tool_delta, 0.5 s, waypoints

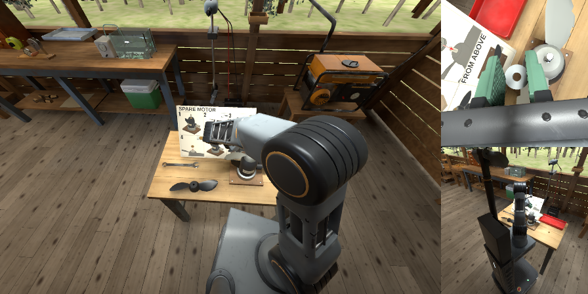R 104 496 407, 68 65 35, 46 1 -89, 27. Base. Head 17 53. Camera 752, 0 80 60, 100 0 0

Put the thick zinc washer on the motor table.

R420407482517498486491 B500500500 E499500
